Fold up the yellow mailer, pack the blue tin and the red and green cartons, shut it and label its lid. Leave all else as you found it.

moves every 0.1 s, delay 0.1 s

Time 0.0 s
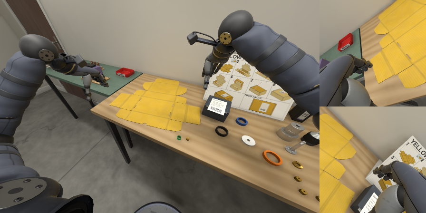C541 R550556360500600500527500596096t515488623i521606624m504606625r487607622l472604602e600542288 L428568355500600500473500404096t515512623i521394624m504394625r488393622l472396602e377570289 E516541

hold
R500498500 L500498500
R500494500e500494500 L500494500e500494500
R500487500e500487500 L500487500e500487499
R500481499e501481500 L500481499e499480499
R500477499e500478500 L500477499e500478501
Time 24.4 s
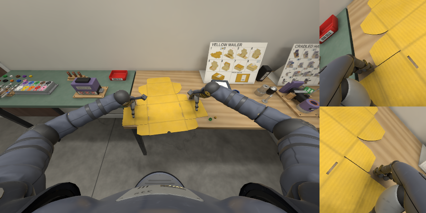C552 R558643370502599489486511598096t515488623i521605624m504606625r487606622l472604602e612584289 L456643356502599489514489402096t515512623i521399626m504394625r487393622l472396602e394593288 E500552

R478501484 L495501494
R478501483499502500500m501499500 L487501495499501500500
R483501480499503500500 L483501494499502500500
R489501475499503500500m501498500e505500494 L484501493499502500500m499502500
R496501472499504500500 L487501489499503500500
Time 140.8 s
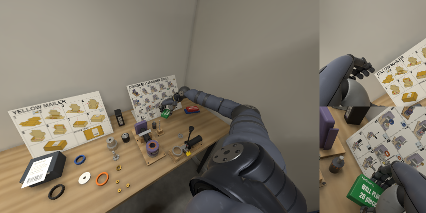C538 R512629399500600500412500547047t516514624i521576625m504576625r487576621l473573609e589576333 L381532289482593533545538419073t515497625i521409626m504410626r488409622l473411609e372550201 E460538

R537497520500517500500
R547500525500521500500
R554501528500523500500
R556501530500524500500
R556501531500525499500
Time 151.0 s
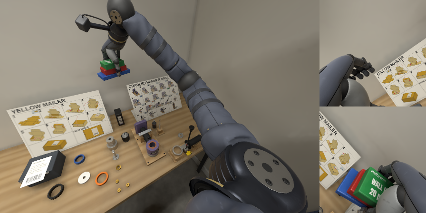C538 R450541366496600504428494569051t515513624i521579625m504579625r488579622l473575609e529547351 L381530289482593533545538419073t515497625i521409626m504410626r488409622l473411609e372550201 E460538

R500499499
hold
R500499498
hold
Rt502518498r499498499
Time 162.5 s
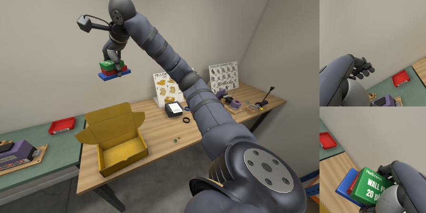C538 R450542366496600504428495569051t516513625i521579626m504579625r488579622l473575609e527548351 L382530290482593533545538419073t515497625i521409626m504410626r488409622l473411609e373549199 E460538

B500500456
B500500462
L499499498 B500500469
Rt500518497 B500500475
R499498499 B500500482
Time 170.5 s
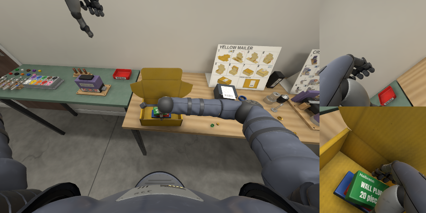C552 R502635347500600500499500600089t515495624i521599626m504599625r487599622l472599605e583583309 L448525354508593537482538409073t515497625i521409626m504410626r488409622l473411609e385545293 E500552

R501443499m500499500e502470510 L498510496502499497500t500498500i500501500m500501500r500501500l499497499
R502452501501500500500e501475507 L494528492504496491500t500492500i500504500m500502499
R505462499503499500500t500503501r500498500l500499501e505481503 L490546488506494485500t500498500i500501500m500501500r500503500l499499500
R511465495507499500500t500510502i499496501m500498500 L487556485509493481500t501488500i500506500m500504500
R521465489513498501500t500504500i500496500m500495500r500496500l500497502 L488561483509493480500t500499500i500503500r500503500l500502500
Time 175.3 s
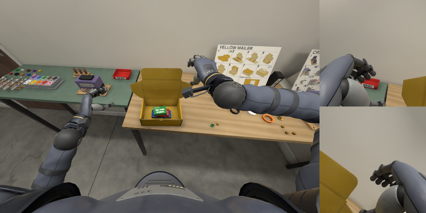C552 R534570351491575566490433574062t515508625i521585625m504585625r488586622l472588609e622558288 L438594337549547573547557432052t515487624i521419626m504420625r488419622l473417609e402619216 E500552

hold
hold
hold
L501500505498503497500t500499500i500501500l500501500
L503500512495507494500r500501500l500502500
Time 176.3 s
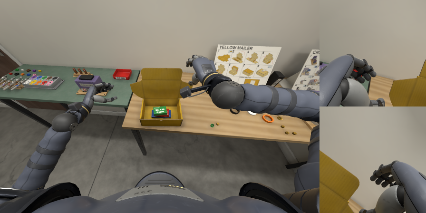C552 R532570350491575565490434574062t515509625i521585625m504585625r488586622l473587609e620558289 L441594347572545553537539416046t515483624i521422626m504422625r488421622l473419609e390613229 E500552

R473489489495501499500t500503500m500497500r500497500l500497500 L506500523492515489500t499500500i500501500r500502500l500502500
R470490495494501499500t500506500i500497500 L504501521493513490500t500495500i500503500m500502500e470455534
R470491504495501499500t500515498i500492499m500495499r500498500 L500501520493510492500t501500500i500501500m500501500l500501500e487475528
R468491511494501499500t500501500i500499500m500499500r500497500l500497500 L502501519493510492500t500499500i500501500m500502500r500501500l500501500e506503524
R461488522493501499500t500498500i500499500m500498500l500498500 L506500519493512491500t500501500
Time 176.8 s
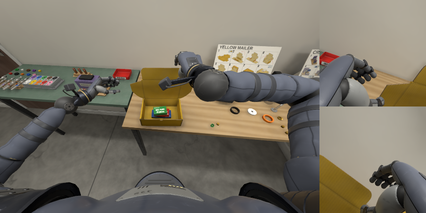C552 R518565348493581559490441580045t515520624i521578625m504581625r488582622l473584609e606554304 L444594357589536528522521405043t515481624i521424626m504423625r488423622l473421609e374593247 E500552

R456487530493501499500t500495500i500500501m500498500r500496500l500497500e453484526 L507500519493512490500r500501500l500501500
R458489531494501500500t500499500i500498500 L505500518494511491500
R466491526495501500500 L507501513495508493500t500499500i500501500r500503500l500503500
R480494520496502500500 L518502507496504494500t500492499i500505499m500502499
R491498517496502500500 L528504502497501495500t500495500i500505500m500505500r500505500l500504500
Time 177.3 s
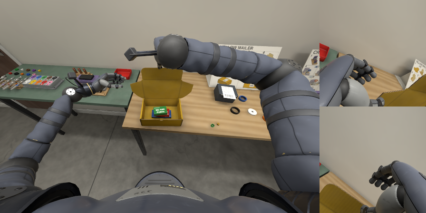C552 R498559361495587548491451587047t515516624i521577625m504578625r488578622l473581609e583548315 L448594365597523508506509401042t515482624i521425626m504424625r488425622l472423609e384602260 E500552

R495501517496503500500 L531505500497499495500t500498500i500502500m500501500l500503500
R494501518496503500500 L531506501497499495500t501491498i500505499m500503499r500505500l500505500
R493501519496503500500 L530506502497499495500t500497500i500504500m500504500
R493501519495503500500 L530505501497499496500t500494499i500504500m500502500r500504500l500504500
R493501518495503500500 L531504500497499498500t499504501i500499501m500499501r500501500l500501500e504498510
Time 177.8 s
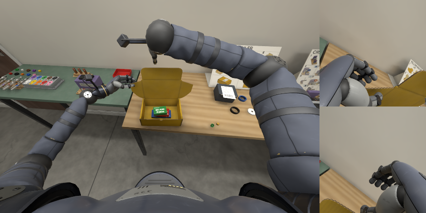C552 R494560371498591541496459591047t515516624i521577625m504578625r488578622l473581609e575547318 L464596366599515507507502400026t516472623i521432625m504430625r488431622l472429609e390606265 E500552

R494501517496503500500 L531503500t500499501i500504500m500504500r500505500l500505500
R495501514497502500500 L528503501498500500500t500499501i500505500
R496502511497502500500 L523503500t500496500m500507500r500505500l500505500
R498506506497501500500e494499501 L512501500t500495500i500505500m500505500r500504500l500504500
R499510502497500500500e500502500 L503500498t500496500i500505500m500505500r500504500l500504500
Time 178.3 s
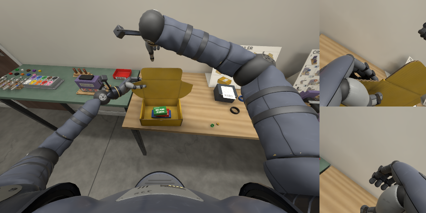C552 R491561378500594534500466594047t515516624i521577625m504578625r488578622l473581609e567546319 L478598366599514507507499400020t515471624i521437625m504435625r488437622l472435609e393606270 E500552

R500515501496500500500e501506500 L500500497t500496500m500505500
R500517501495500500500e500506500 Lt500496500i500504500m500505500r500504500l500504500
R500516501496500500500 L501500498t500496500i500503500m500505500
R500514500497500500500 L501500498t500496500i500505500m500505500r500505500l500506500
R500511500497500500500 L500499497t500495500i500505500m500505500r500506500l501506500
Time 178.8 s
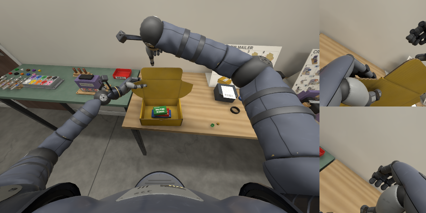C552 R491569378500596527500473596047t515516624i521577625m504578625r488578622l473581609e567547319 L479597365599514507507499400007t515465624i521443626m504442625r488442622l472441609e392606270 E500552

R501508495 Lt500495500i500506500m500505500l501506500
R500506481501500500500 Lt500495500m500505500r500502500
R500507467503500500500 L501500499t501489496i500506498m500502499r500503499l500502499
R500511462503500500500 Lt503476489i499511494m500504497r500504498l501502499
R501517465504500500500t500498500 Lt505465482i499515492m500505496r500505498l501502499
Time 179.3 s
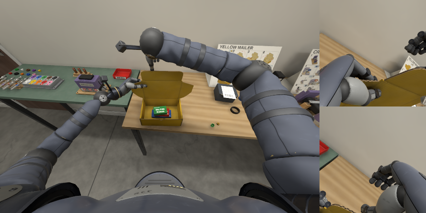C552 R491573369500596528500472596045t515518624i521577625m504578625r488578622l473581609e569551319 L479597364599514507507499400000t515464625i521450625m504448625r488447622l472446610e392606270 E500552

R500525471505500500500e506513498 L500500502500499500500t505464482i499511494
R500532480505500500500t499495500e504515498 L499500503i500513494m501506497r501505498e500497500
R500537490505500500500t499493501e503518498
R500539499505500499500t499490501 Lr501506497
R500533508505500499500t498489501
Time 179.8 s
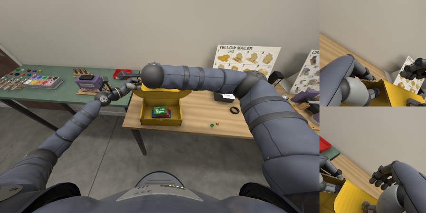C552 R491587359499593537500463593041t516522623i521577625m504578625r488578622l473581609e572559319 L479598365599514507507500400000t514462624i518451624m505448624r487447622l471445610e392607270 E500552

R501526511504500499500t498489501
R501514509t499493501
Li502515493
Rt500500501
R501505503t501501500
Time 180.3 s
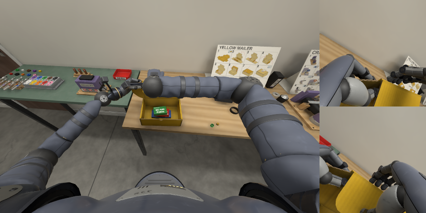C552 R491594362500591541500459591053t514510625i521577625m504578625r488578622l473581609e572564318 L479598365599514507507500400000t514462624i519450625m505448624r487447622l471445610e392607270 E500552

Rt501503500
Rt501503500
Rt501504500
Rt502505500
Rt502505500
Rt502506500
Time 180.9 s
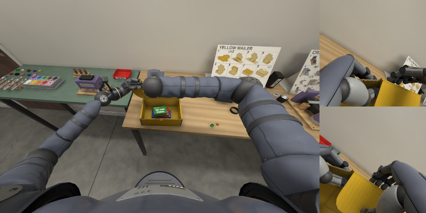C552 R491594362500591540500460591051t514512624i521577625m504578625r488578622l473581609e572564318 L479598365599514507507500400000t514461624i520450625m505448624r487447622l472445609e392607270 E500552

hold
Rt503506500
R500501501 Lt504477491i500510496m500504499r501504498l500502500
R500494495t503506500 L498500501t501495498i500502499m500501499r500501500l500501500
R500485490 L496500501t500501500i500499500m500499500r500499500l500499500
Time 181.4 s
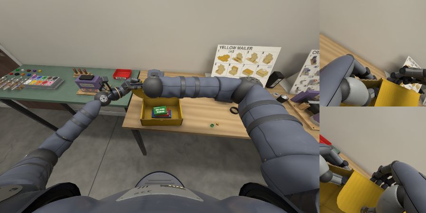C552 R491595361500591540500460591048t514515624i521577625m504578625r488578622l473581609e572564318 L479598365599514507507500400000t514461624i520449625m505448625r487447622l472446609e392607270 E500552

R500480489e499489502 L495500501t499502500i500498500m500498500r500497500l500497500
R499477492e499487502 L495499501t499499500i499500500m500499500r500499500l500498500
R499474497501500500500e498484502 L495499502t499500500i500499500m500499500r500498500l500498500
R500472502501500500500t500500499 L496500502t500505500i499494500m500495500r500493500l500494500
R500472505502500500500t500499500 L496500502t501510499i500487500m500490500r500489500l500490500
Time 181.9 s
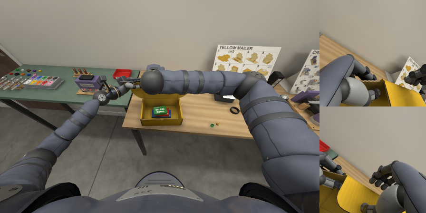C552 R491584357500591541500459591044t517519624i521577625m504578625r488578622l473581609e572558318 L477598366599514507508499400002t514464625i520447625m505446625r487445622l472444610e392606270 E500552

R505474503504499500500t499497500 L496499502500500501500i501489500r501492500l500492500
R522483490504496500500 L495499501500500503500t501504500m499494500r501495500l501494500
R538490478504494501500t499497500e547497488 L495499500499499505500
R546495473504493501500 L495498499499499507500e489486501
R545497475503494502500t499499500m500499500l500499500 L493498498499499509500t500499500e489483500
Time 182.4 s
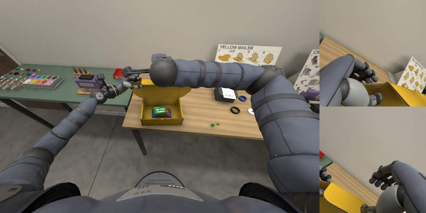C552 R499572354497588547496453588046t516517624i521577625m504578625r488578622l473581609e582552316 L474597366598518508508499400021t515472624i521435625m504436625r488435622l473434610e390604270 E500552

R542499481503497505500t499500500 L490498499500498510500
R541503487502500508500t499501500m499500500r500499500l500498500 L489500499499498510500m500499500l500499500
R545504495502503512500t500506500i500497500m500499500 L489499499499498510500
R550506501502506516500t500501500i500499500m500501500r500498500l500498500 L490499499499499511500
R554508508503508518500t501508499i500495500m500498500 L491499499499499511500
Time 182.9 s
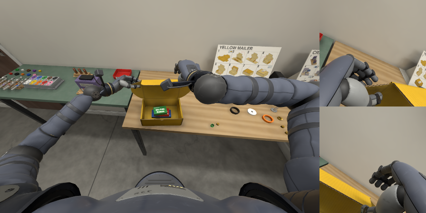C552 R522573346485585551498448585045t515517624i521577625m504578625r488577622l473579609e610558300 L469598366593534511512499401021t515471624i521435625m504435625r488435622l473433610e385597270 E500552

R552509510502507518500t500501500i500498500m500497500r500498500l500498500 L491498499499498510500
R542509507500505516500t500505500i500497500m500499500 L490499499499498510500
R532509502498504514500t499498500i500499500 L490499499499499510500t500501500i500499500r500499500
R524510498495502513500t500501500m500500501r500498500l500499500 L490499500499499510500
R519512499492500513500t500499500l500499500 L491499500499499509500
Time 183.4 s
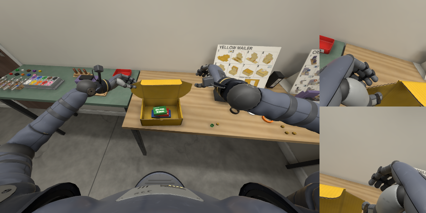C552 R545577349466577555523451584037t515522624i521573625m504576625r488575622l473577609e630562273 L463598366585552512514499401021t515471624i521435625m504435625r488434622l473432610e381592271 E500552

R515515509489499514500t500501500i500499500m500499500r500498500l500498500 L493499499499499508500
R513519520486497516500t500508499i500495499m500498499r500497500l500497500 L493499499499499507500
R512523528483495519500t500501500i500498500m500495499e501496498 L494500500499499506500
R511524531482495520500t500506499i500497499m500497499r500498500l500498500 L495500501499499505500
R509519527485496517500t500497501i500501501m500500501 L496500500500499504500
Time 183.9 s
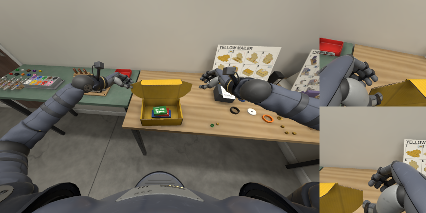C552 R552586355443574535530479593031t515526624i521569625m504574625r488572622l473574609e634560264 L459598365576563513517500401023t515472624i521434625m504435625r488434622l473432610e380589272 E500552

R506514518489497512500t500501500i500499500m500501500 L498500499500500503500
R503506508495498506500t501507499i500496500m500498500 L499500499
Rt500499500i501500500m500497500
R500500499500500500500i500501500
R500500500
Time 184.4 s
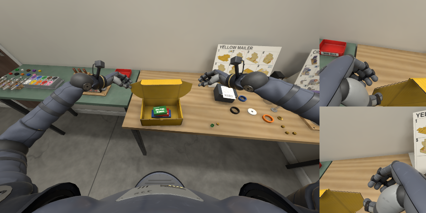C552 R554592363428567520527500596025t516529623i521567625m504571625r488571622l473573609e633560267 L458598365573567513517500401023t515472624i521434625m504435625r488434622l473432610e379588272 E500552

hold
R497502501500499500500r500497500l500497500 L500500499500499500500
R491508505500495500500t501507499i500497500m500498500 L500501496500498500500
R484515509500492500500t500504500i500496500m500495500r500495500l500495500 L502502494500497500500t500499500r500503500l499502500
R480518510500491500500m500495500r500496500l500496500 L506506497t501492498i500504499m500501500
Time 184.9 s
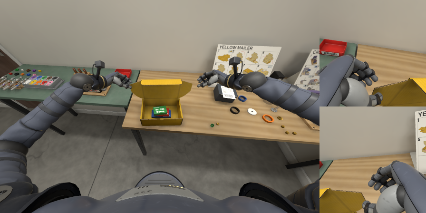C552 R552593364428567518524500597029t515525624i521569625m504570625r488569622l473571609e632561269 L458598365573567514518500402023t515472624i521434625m504435625r488434622l473432610e379588272 E500552

R480519509500492500500t500502501i500496500m500495500r500494500l499496500 L509509500500499500500t500495500i500505500m500504500r500505500l500504500
R482517506i500496500m500495500r500495500l499496500 L511511502
R485514503t500503500i500496500m500495500r500494500l500496500 L510509502t499499501i500503500m500504500r500505500l500506500
Rt500504500i500496500m500495500r500495500l500495500 L506505500t500497500i500504500m500504500
R498502500t500505500i500496500m500496500l500495500 Lt500496499i500502500m500501500
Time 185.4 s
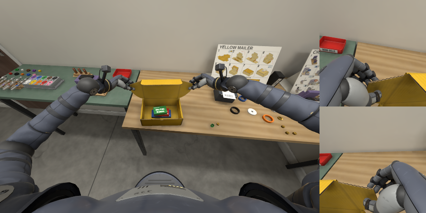C552 R543602367426567510514500599017t515530624i521563625m504562625r488561622l472565609e628566277 L462602364573567515521500402013t515467624i521439625m504439625r488439622l473437610e382592272 E500552

Ri500496500 Lt500499500i500500501
Rt500504499i500498500 Lt500495498i500502499m500501499
R500499500t500501500 Lt501485495i499508497m500504499
Rt500505498i500498499m500498499 Lt503477491i499513495m501507498
Rt501511497i500494498m500497499 Lt502482492i499509496r500504499l500504500
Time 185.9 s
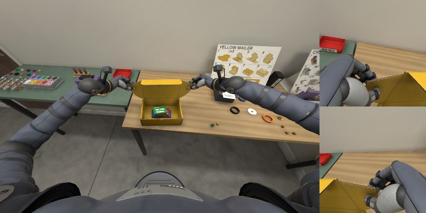C552 R542603367426567511514500599007t516536624i521558625m504558625r488558622l472560609e627566277 L462603364573567515521500402003t515460623i521444624m504442624r488441622l472440610e382592273 E500552

Rt499503500i500496500m500495500r500494500l500495500 Lt503480490i500511495m500506497r500506498
Rt499496501i500498501m500501500 Lt503478489i500513495m500507497
Rt500504499i500499500m500498499r500496499 Lt503477489r501506498
Rt502519492i499493496m500497497r500497499 Lt503476488i499514494m501507497l500501500
Rt503522491i499491495m500493497r500496498l500497500 Li498515494m500508497l500502500
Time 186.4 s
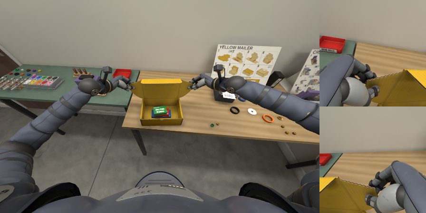C552 R542603367426567511514500599003t515538624i521554625m504556625r488554622l472555609e627566277 L462603364573567515520500402000t516457622i522445624m504444624r487443622l472444610e382592273 E500552

Rt502518493i499491496m500494498l500498500 Lt503475487
R499500498500503500500t502519492i500489496m501493498r501495498 L501500498500497500500i499516493m500508497
R498501492499511500500t503522490i500488495m501493497 L502501493499489500500
R497501487499518500500t503526487i500486494m501492496r501495498e500518492 L504501488499481500500
R494502483500524500500t503527486i499486493m500491496e496523496 L507501483500476500500
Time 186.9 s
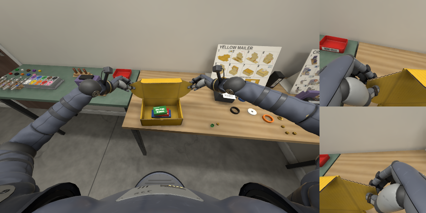C552 R542603366427567515521500598000t515541623i521554624m504555625r488553622l472553609e628567276 L462603363572567520527500404000t516457622i523446625m504445624r488444622l473446610e382593272 E500552

R490502481501530502500 L511501481501471499500
R485502480502533504500t503527486 L515501481502467497500e540537508
R481502481503534505500i498486494m501490495 L520501481503466496500e553538513
R477502483504534505500 L524502483504466495500e563536516
R473503486505533505500 L527502487505467495500i495517492r500501500e569530517
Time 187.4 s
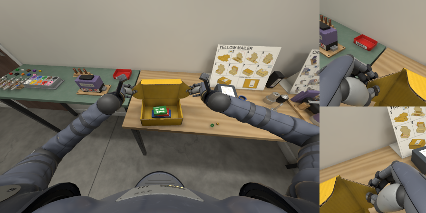C552 R538603358444564552567499574000t516542623i522554624m504554624r487552621l472553609e620582280 L467603356553564556572501431000t517457622i525445625m504445624r488445621l473446610e398609274 E500552

R474504487506529505500i498484493r500498500 L526503488506472496500e562522513
R480507487507520505500m500493497e452537512 L521506488507480497500e545517501
R488512484509512505500e471537490 L514513485509489496500m501505498r500502499e525520481
R494520478513505506500e490537469 L507521478513496495500e508524457
R498527476515501506500i495483492r501498499e501536456 L503528475515499495500e494522446
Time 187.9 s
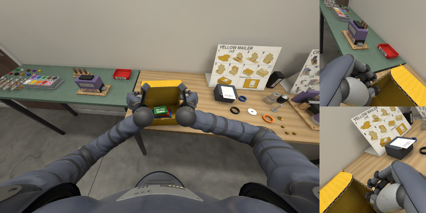C552 R530605351468552579593500538000t518541623i525555625m504552624r488549621l472553609e596602289 L475605350527552581595500468000t517458622i522444625m504446624r488447621l473446610e424622275 E500552

R500530478515499506500e505532451 L502532478515501495500
R499525485512499505500e503523460 L502528485511501496500
R499515493e502511478 L502517494505501498500
hold
R499503500499499500500
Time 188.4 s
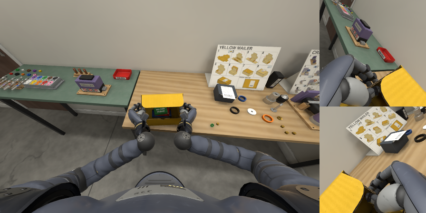C552 R530615343466530589593500536000t516541623i518554624m503554625r488550621l472553609e597616270 L476615341528530591595501470000t516458623i522445625m505445625r488447620l473446610e419628257 E500552

hold
Rt501516494i501491497m501495498r500498499
Rt500501500i500499500m500499500r500499500e499503496
Rt500499500i500501500m500501500r500502500l500502500e498505493 L501504502
R500501501t500498500i499502500m500503500r500504500l500503500e498505492
